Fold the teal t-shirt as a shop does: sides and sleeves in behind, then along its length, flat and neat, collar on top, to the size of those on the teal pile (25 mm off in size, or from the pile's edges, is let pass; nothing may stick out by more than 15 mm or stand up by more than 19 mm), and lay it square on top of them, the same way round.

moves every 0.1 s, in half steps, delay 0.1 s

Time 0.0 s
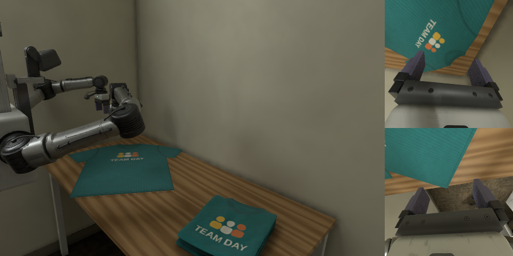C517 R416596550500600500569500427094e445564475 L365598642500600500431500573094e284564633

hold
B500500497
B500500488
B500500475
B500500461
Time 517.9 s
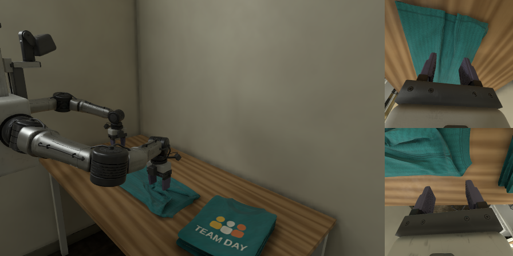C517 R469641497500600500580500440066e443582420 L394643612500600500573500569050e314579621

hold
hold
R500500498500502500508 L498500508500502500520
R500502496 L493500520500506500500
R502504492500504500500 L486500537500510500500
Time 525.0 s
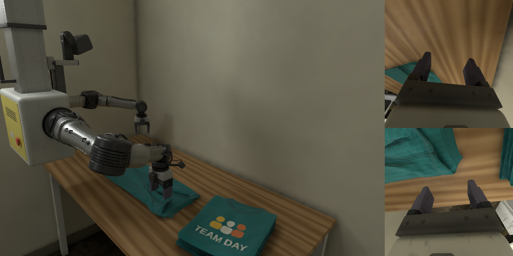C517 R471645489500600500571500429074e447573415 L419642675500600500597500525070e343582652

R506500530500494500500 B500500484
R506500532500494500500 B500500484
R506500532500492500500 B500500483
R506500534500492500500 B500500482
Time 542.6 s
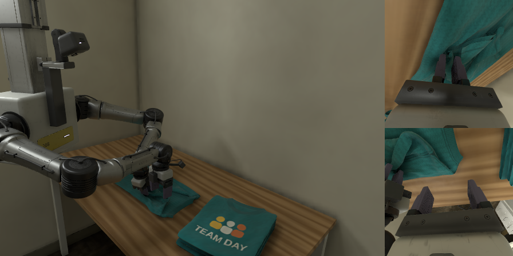C517 R472645489500600500571500429074e418595428 L451662523514595528541469586017e451592587

L502462508492506506500
L505460512488510507500
L509460518486514507500
L511464523486518509500
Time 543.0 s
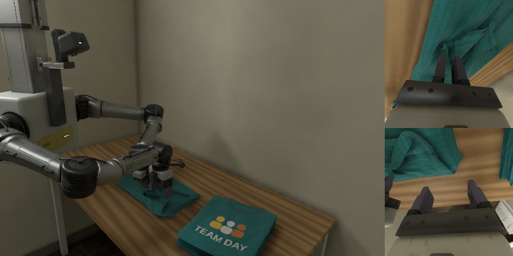C517 R472645489500600500571500429074e418595428 L452654526511597519548478585017e450588595

L515468525483520511500
L521470527483520511500e485474555
L527474525490526507500e488474545
L529478524494534506540
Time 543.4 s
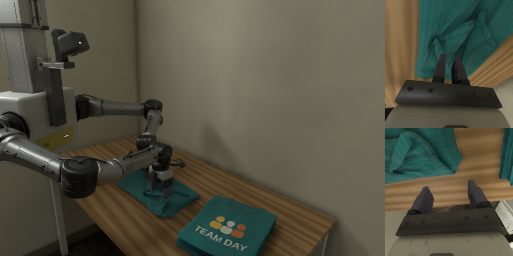C517 R472645489500600500571500429074e418595427 L457648532506600507565491575017e447583606

L533482522498538506540
L537484520498538504540
L539488516498538504540
L541490514498540504540
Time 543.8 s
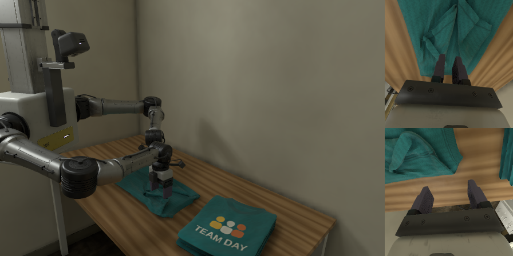C517 R472645489500600500571500429074e418595427 L463645535504600504582494557028e445581611

L545494512498540504538
L546496510498538504500
L546498506498538504500
L546500504498540504500
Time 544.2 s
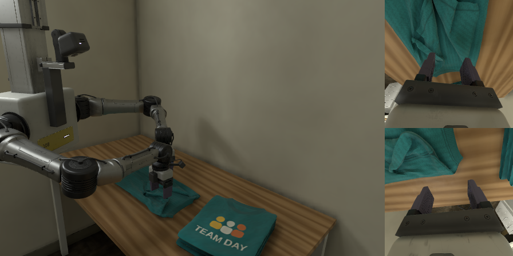C517 R472645489500600500571500429074e418595428 L473644537502600502595498532064e445580612

L546502500498538504500
L546502498498538502500e507496482
L546502496498538500500
L544504494500536500500
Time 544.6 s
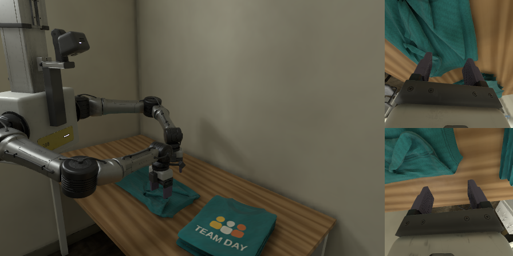C517 R472645489500600500571500429074e418595428 L483644537500600500600500504066e446580608

L542508492500536500500
L541506488500536500500
L541506486500536498500
L541506486500536498500
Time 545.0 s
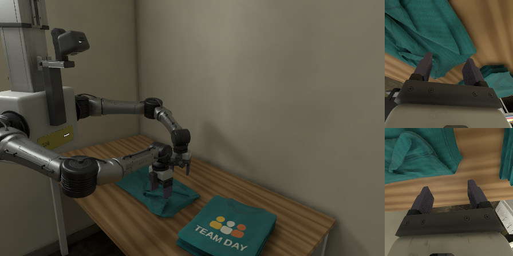C517 R471645489500600500571500429074e418595428 L491645535500600500598500478066e449582602

L541506484500536500500
L541506482500536500500
L541508482500536498500
L539508482500536498500
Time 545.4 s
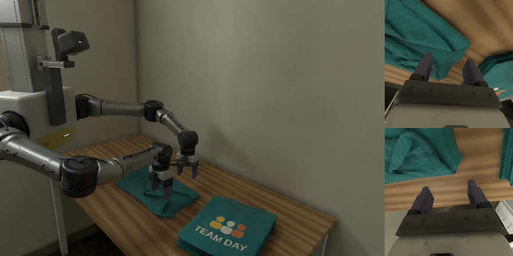C517 R472645489500600500571500429074e418595428 L501647531500600500587500450066e451584594

L535508482500534500500
L531508482500532500500
L527506485500526500500
L521504489500520498500
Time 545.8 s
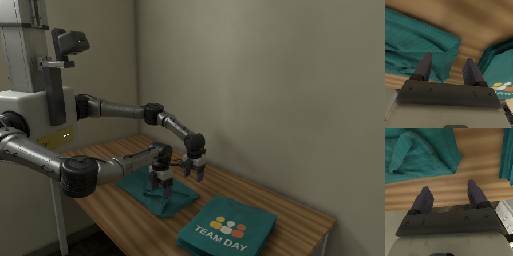C517 R472645489500600500571500429074e418595428 L507648528500600500575500434066e452586586

L514502493500512498500
L508502496500508500500
L504502498
hold
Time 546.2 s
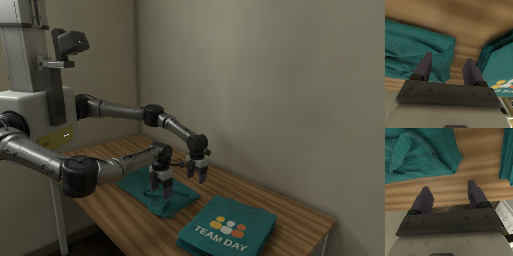C517 R472645489500600500571500429074e418595428 L509649527500600500570500429066e452586583

L500500500
Le500492502
hold
hold
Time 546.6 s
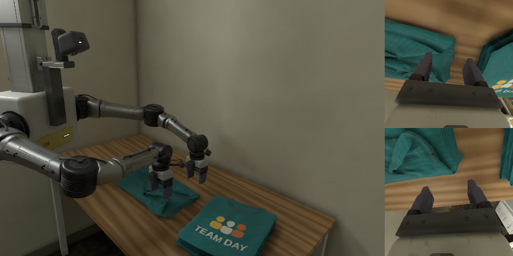C517 R471645489500600500571500429074e418595428 L509649527500600500571500429066e452586583

R502502500500500500497 L502502498
R504510498500500500497 L502508498
R506520496 L502516496
R508528496502500502500 L502522496502500500500
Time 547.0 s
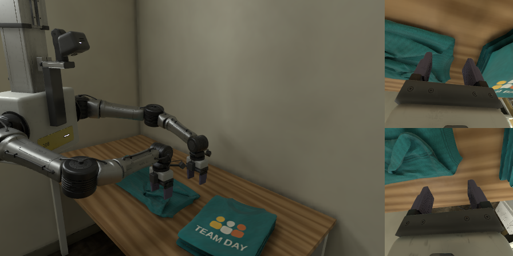C517 R472647489500600500571500429072e418596428 L509650526500600500571500429066e452587582

R510536495 L504528494502500502500
R512542493502500502500 L506534494502500502500
R510546493502500502500 L506538494502500502500
R508548496502500502500 L504540494504500502500
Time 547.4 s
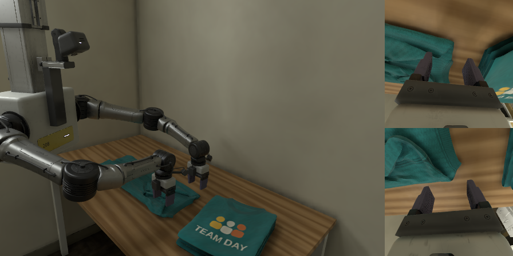C517 R475656488498600501571502429071e417601430 L511657525498600502571502429066e452591577

R508546496502500502500 L502540496
R508544496504500502500 L502540496502500502500
R506542498 L502540498502500502500
R504542498502500500500 L502538498502500502500
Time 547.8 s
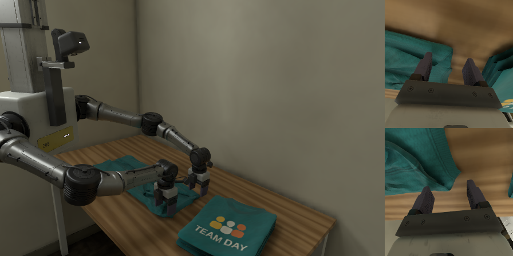C517 R476665487496600503570505429071e417606433 L511666524496600503571505429066e451596571

R502536498502500500500 L500534500502500502500
R500530500502500502500 L500528500
R500520502 L500518498
R502510502 L500512500502500500500
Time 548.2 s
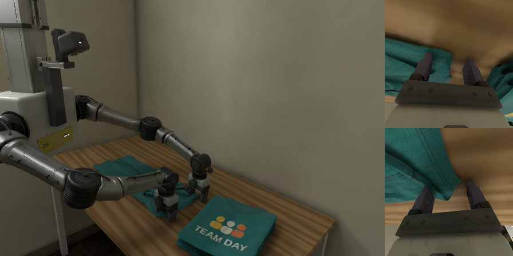C517 R476672487495600504570506429071e416609435 L511672524495600504571506429066e449600567

R500506500
R500504498
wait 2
R498502500500500500495
R496502502 L500504500500500500494
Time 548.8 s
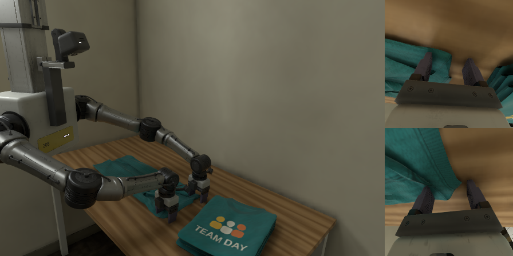C517 R477672487495600505571507429071e416609435 L511672524495600505570507429066e449600566

R494502504502500500494 L498504502
R492502506 L496504504
R492504506502500502500 L494504506502500502500
R492504506502500502494 L494504508502500502494
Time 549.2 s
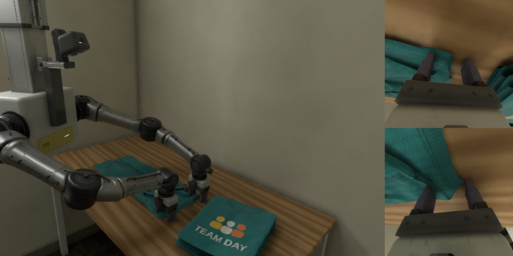C517 R476672488495600506570508429061e416610434 L511672525495600505570507429056e449600567

R492504508 L492504508502500502500
R490504507502500502494 L491504510502500502494
R490504509e502496500 L490504509504500502500
R492504508502500504494 L492504508504500502494
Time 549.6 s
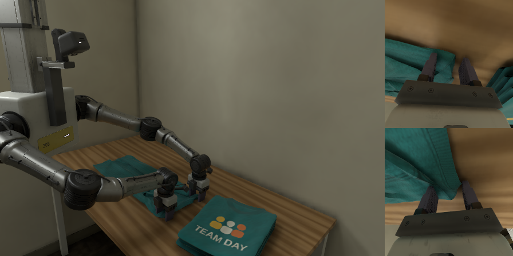C517 R475672489494600507571509430049e416610434 L510672526494600507570509429045e450600568

R490504507 L491504510
R490504507504500502494 L490504509502500504494
R490504507504500504500 L490504509504500504500
R492504506504500504494 L492504508504500504494
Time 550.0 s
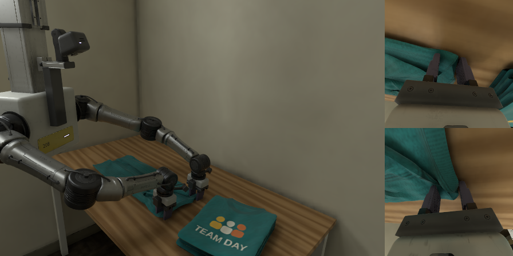C517 R474672490492599508570511430042e416610434 L509672527492599508570511429037e450600569

R492504508504500504500 L492506508506500504500
R492504508506500504494 L490504507506500504494
R490504509 L490504509504500504500e504494496
R490504507502502502494 L490504509502500504494
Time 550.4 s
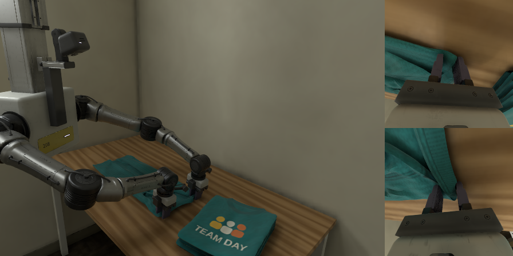C517 R472672491490599511570515430026e416610435 L508672528489599511570515430022e450599568

R490504507 L490504509502500502500
R492502508502500502494 L492504508502500500494
R492502506 L492502506500500500500
R494502504500500500494 L494502504500500500495
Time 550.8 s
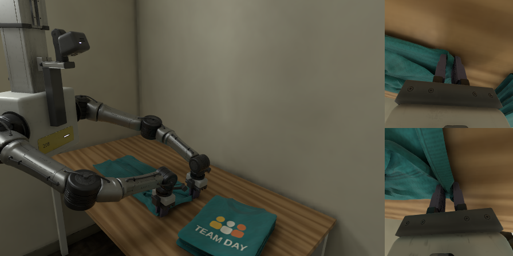C517 R471672492488599512570516430016e415611435 L506672529489599511570516430012e450599570

hold
R498502500500500500495 L496504502500500500497
R498502500
R498504500500500500497 L498504500500500500497
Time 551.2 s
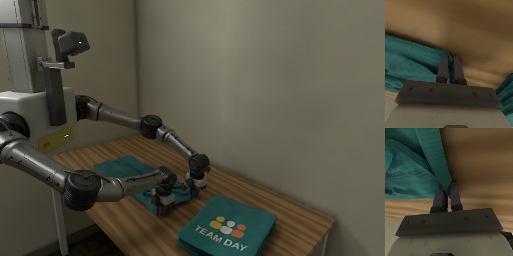C517 R471672493488599512570516430010e415611434 L506671529489599511570516430008e450598571

hold
R498504498498500500497
hold
L498506500498500500497
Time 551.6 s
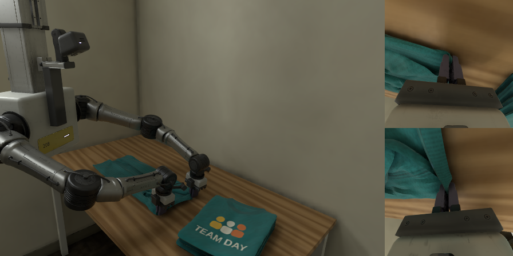C517 R471671493488599512570516431005e416611435 L506671530489599512570516430005e450598571

hold
hold
L498504498500500500504
R498504498
R498500498 L498500498
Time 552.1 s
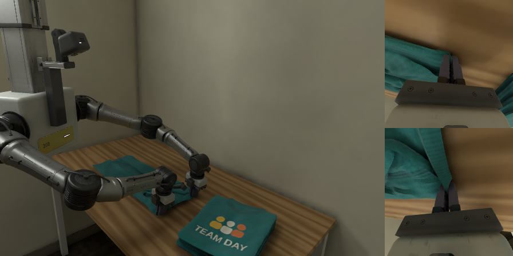C517 R471671493488599512570516431005e416611435 L506671530488599511569516430004e450598571

R498494498500502500500 L498492500
R498486498 L498484500502500500500
R500476498502500502500 L498474500
R500466500 L498466498502500502500
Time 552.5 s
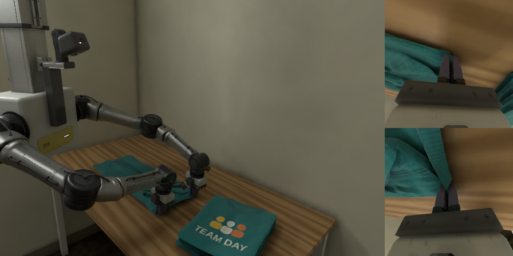C517 R470669493488599512569517430004e416609434 L506669530488599512569517430004e451597572

R500456502504500502504 L498456502502500504500
R498448504504500502500 L496448504504500504500
R494444506504500504500 L494442508
R489440511 L491440512502500502500
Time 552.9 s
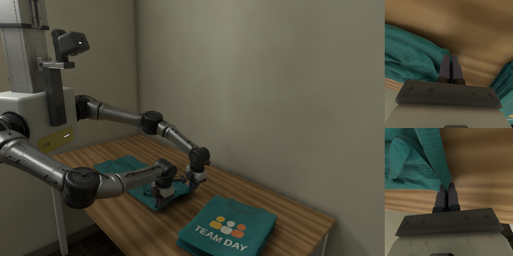C517 R470658494486598515569520431004e416606431 L505658530486598514569520430004e452591576

R485438515502500502500e507468490 L487440517502500502500
R481440519502500502500 L483440519502500502500
R479442521502500504500 L481440521502500502500e502456538
R477444525 L477442523504500504500
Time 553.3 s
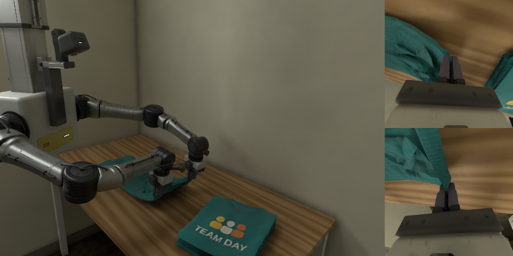C517 R466645497485598516569522431004e418600430 L501645534485598515569521431004e452583584

R475442527502502502500 L477444527
R472444529504502502500 L474446529
R471446529 L474446529502502502500
R470446531 L472446531
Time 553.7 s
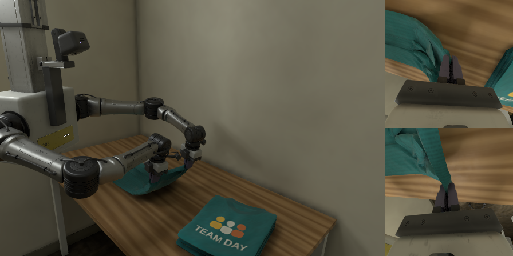C517 R460633503484597517568524431004e419595430 L496633540484597517568524431004e451576593

R470446531498500500500 L472446531500500500500
R470448533 L472446531496500498500
R468450532496500498500 L470450533496500498500
R468450532496500496500 L470450533496500498500e481468549
